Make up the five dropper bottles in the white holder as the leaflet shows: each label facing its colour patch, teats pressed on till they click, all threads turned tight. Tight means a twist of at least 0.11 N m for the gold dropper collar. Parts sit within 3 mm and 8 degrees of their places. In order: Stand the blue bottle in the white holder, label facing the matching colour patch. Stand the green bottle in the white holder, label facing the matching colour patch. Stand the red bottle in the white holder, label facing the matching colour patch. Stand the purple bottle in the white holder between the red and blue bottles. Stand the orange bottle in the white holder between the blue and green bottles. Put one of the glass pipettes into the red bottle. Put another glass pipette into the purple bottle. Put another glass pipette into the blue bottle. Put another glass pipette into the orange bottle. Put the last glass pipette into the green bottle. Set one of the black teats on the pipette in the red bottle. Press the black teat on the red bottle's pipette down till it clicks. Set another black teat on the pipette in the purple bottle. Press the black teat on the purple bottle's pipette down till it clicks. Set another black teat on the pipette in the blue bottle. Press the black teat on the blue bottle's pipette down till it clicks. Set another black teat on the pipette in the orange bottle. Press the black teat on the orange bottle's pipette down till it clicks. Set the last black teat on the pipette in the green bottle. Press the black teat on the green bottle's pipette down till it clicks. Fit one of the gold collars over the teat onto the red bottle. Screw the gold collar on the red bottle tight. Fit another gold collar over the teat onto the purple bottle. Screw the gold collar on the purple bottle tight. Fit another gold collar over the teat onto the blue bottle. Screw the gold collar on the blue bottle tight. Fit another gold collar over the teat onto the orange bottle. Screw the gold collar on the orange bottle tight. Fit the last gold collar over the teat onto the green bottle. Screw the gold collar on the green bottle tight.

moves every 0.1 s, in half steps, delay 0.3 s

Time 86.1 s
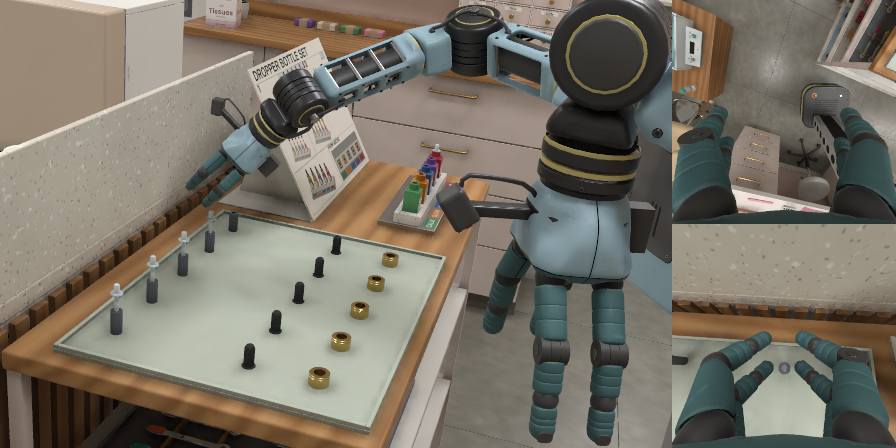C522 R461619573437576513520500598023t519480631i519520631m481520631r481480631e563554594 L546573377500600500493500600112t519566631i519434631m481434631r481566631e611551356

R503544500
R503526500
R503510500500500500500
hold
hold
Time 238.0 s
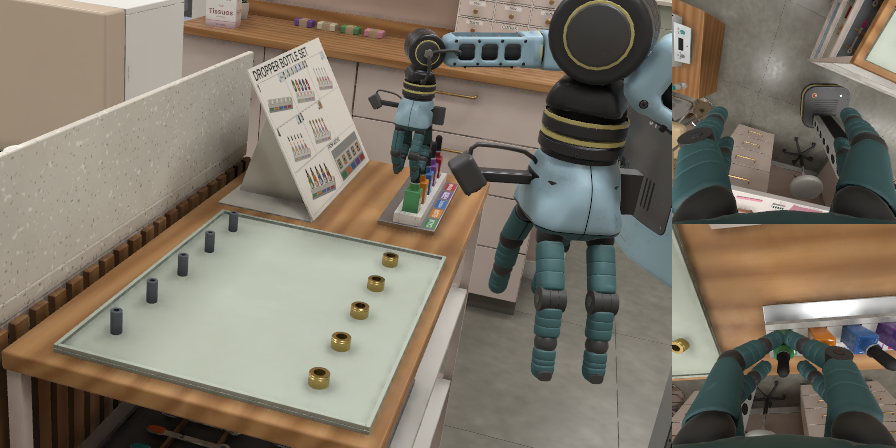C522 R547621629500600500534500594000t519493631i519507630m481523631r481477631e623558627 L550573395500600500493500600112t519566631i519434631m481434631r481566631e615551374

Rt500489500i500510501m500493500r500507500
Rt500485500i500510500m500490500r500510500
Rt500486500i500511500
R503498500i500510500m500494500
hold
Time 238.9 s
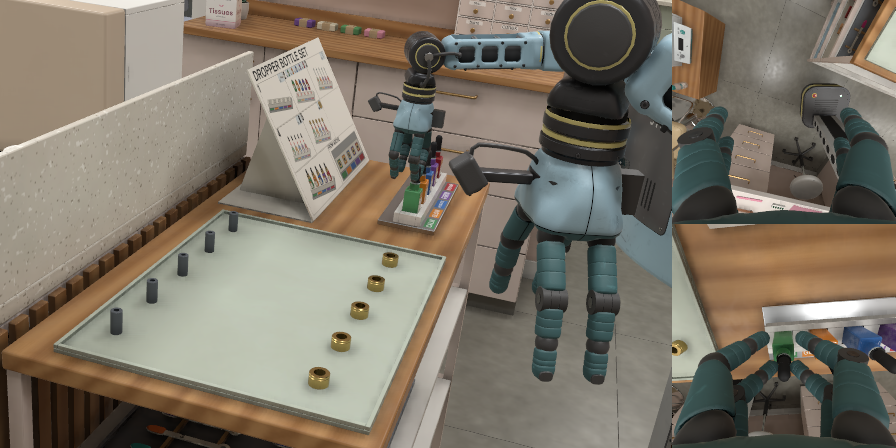C522 R547622629500600500534500594028t519478631i519522631m481514632r481486632e623558627 L550573395500600500493500600112t519566631i519434631m481434631r481566631e615551374

Rm500492497r500508497
Rm500492497
hold
hold
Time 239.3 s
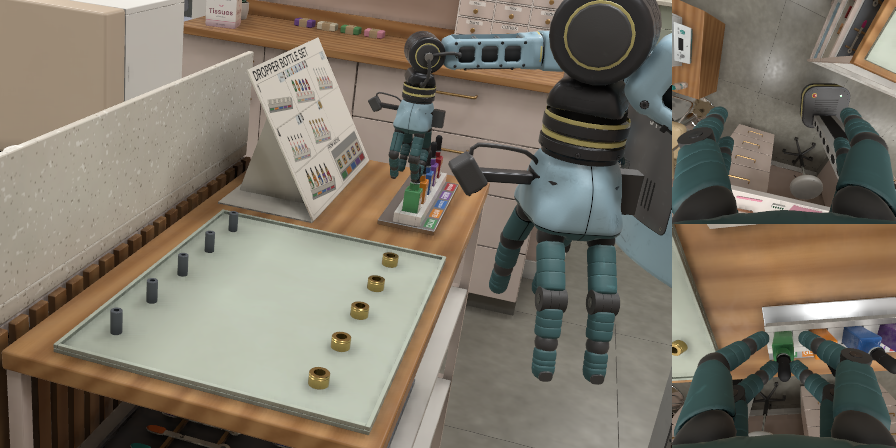C522 R547622629500600500534500594029t519477631i519523631m481513632r481487631e623558627 L550573395500600500493500600112t519566631i519434631m481434631r481566631e615551374

R503488500
R503478500e504506502
R503478500
hold
hold
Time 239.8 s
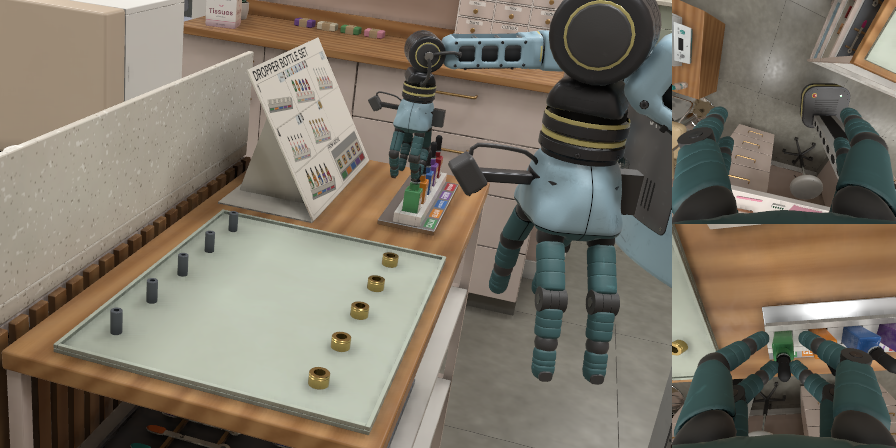C522 R547620629500600500534500594029t519477631i519523631m481513632r481487631e623559627 L550573395500600500493500600112t519566631i519434631m481434631r481566631e615551374

R502498499
hold
hold
R503510500
R503520500
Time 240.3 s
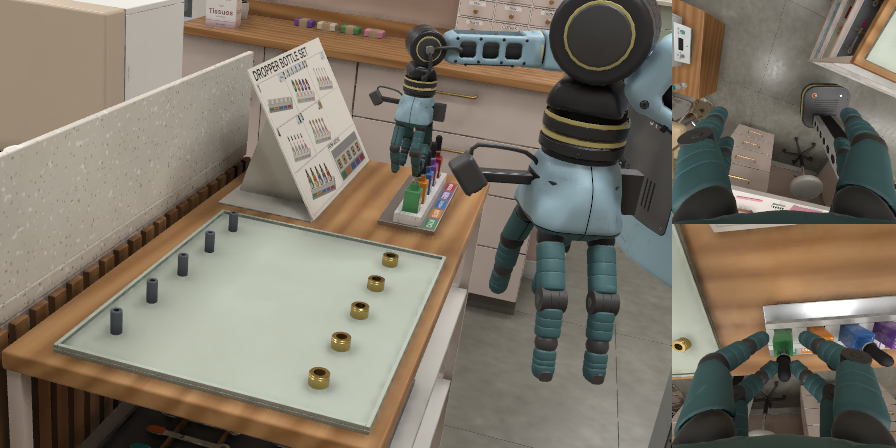C522 R547619629500600500534500594029t519477631i519523631m481513632r481487631e624559627 L550573395500600500493500600112t519566631i519434631m481434631r481566631e615551374

R503520500
hold
hold
hold
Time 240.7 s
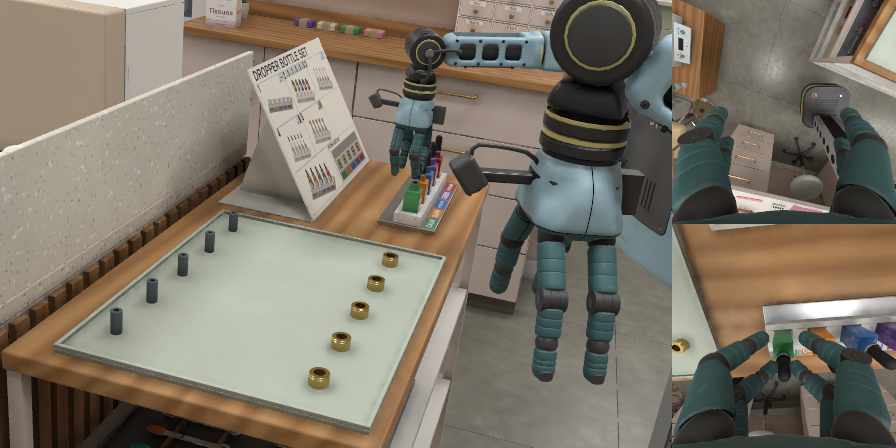C522 R547621629500600500534500594029t519477631i519523631m481513632r481487631e623559627 L550573395500600500493500600112t519566631i519434631m481434631r481566631e615551374

hold
Rt500499500i500501500m500511500r500489500
Rm500509499r500491499
Rm500508498r500492498
Rt500499500m500508499r500492499
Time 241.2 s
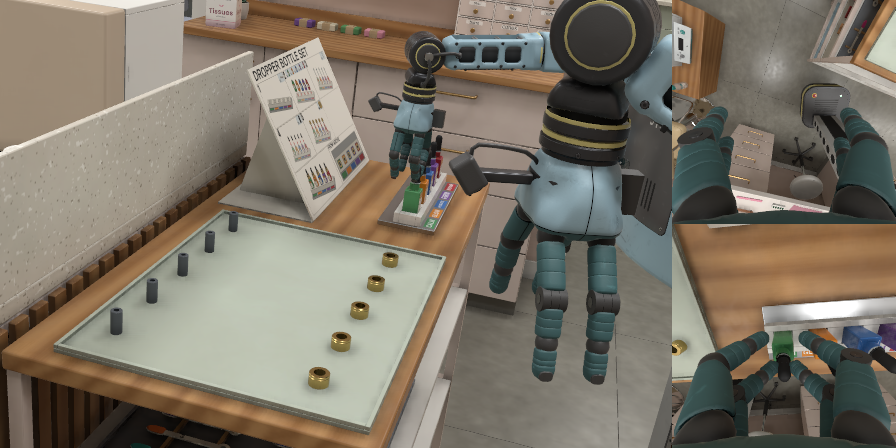C522 R547622629500600500534500594029t519477631i519523631m481514631r481486631e623559627 L550573395500600500493500600112t519566631i519434631m481434631r481566631e615551374

Rm500504500r500496500
Rr500498501
hold
hold
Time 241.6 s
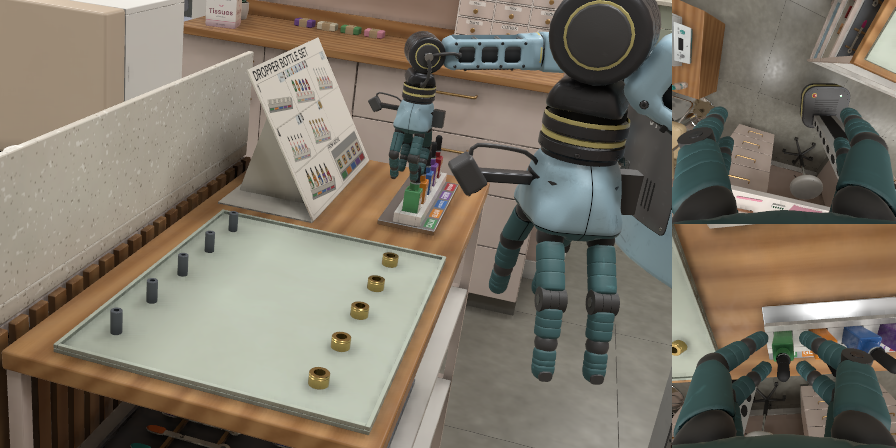C522 R547622629500600500534500594031t519476631i519524631m481524630r481476630e623559627 L550573395500600500493500600112t519566631i519434631m481434631r481566631e615551374

hold
R501462492
R496430477
R487430440500494500500
R478454399500486500500
R473480372500482500500
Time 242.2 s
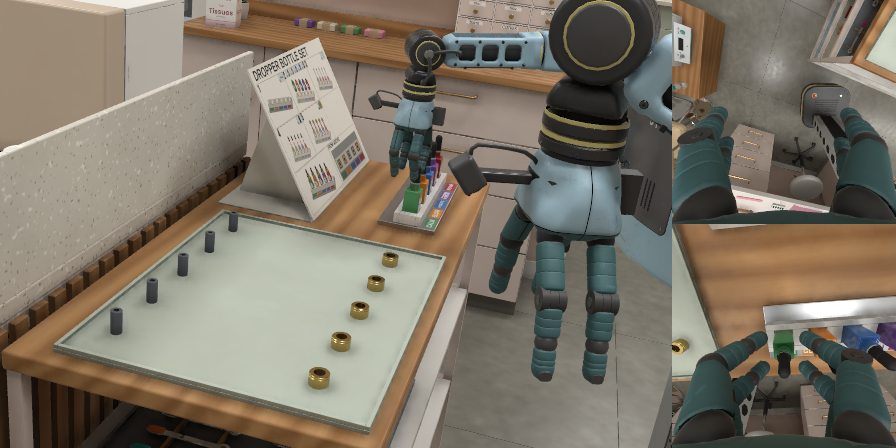C522 R547617628500600500534500594032t519476631i519524631m481524631r481476631e623559627 L550573395500600500493500600112t519566631i519434631m481434631r481566631e615551374

R470496359500482500500
R468504355497482500500
R469508352497482500500
R469514352497480500500
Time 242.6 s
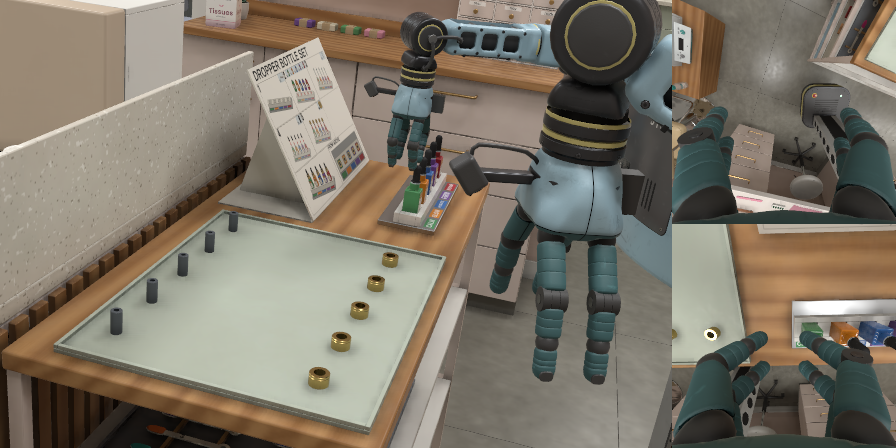C522 R542612610500600501527499596032t519476631i519524631m481524631r481476631e617558628 L550573395500600500493500600112t519566631i519434631m481434631r481566631e615551374

R469516352498480501500
R469520352498478501500
R469522352497478500500e375506466 Le500502500
R469522352497480500500
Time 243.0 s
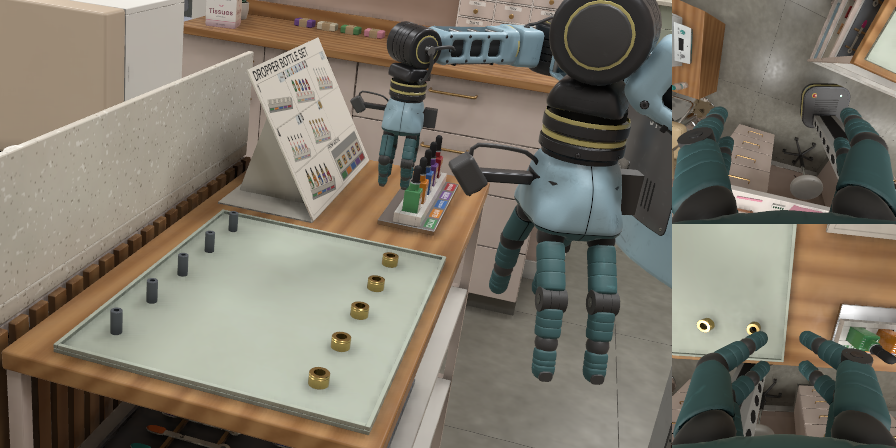C522 R537613587500600501516499599032t519476631i519524631m481524631r481476631e601559628 L550573395500600500493500600112t519566631i519434631m481434631r481566631e615551374

R468520355498480501500
R470522353498482501500
R470522353498482501500
R469522352498480501500e384506407
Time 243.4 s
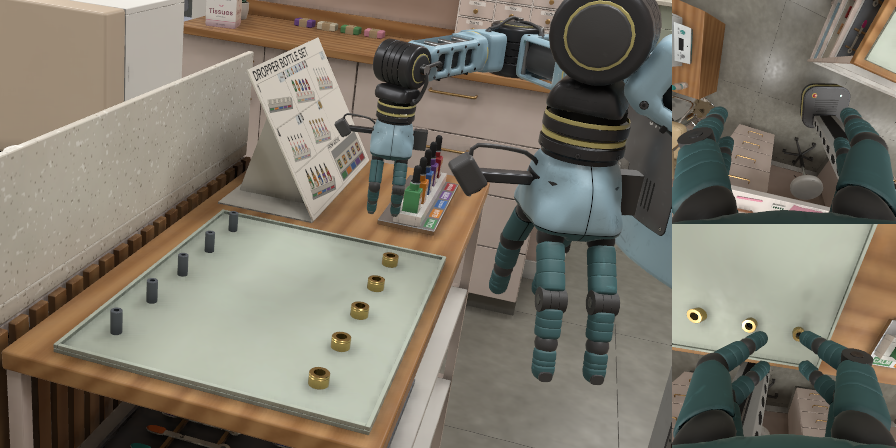C522 R531617563500600501505499600032t519476631i519524631m481524631r481476631e580560621 L550573395500600500493500600112t519566631i519434631m481434631r481566631e615552374

R469522352498480501500e392508395
R467522353498480501500
R468522355498482501500
R470522353497480503500
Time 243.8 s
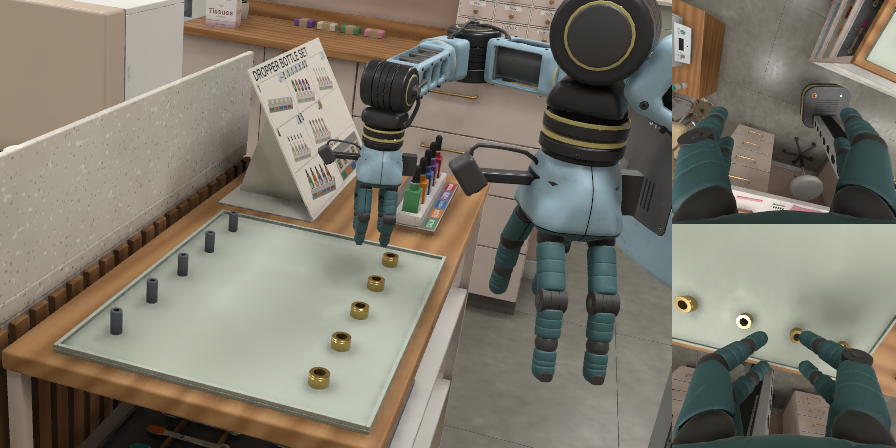C522 R526620543501600501496499600032t519476631i519524631m481524631r481476631e565562611 L550573395500600500493500600112t519566631i519434631m481434631r481566631e615552374

R470524353497480503500
R470522353497480503500
R468522355497482503500
R468522355497482503500
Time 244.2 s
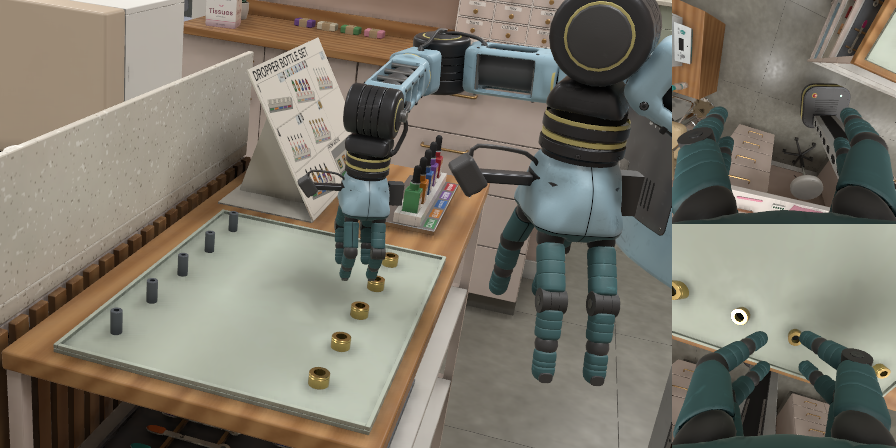C522 R520624516501600501484499599032t519476631i519524631m481524631r481476631e548564587 L550573395500600500493500600112t519566631i519434631m481434631r481566631e615552374

R470526359498482501500
R474540376498484501500
R481552402497486503500
R490546440
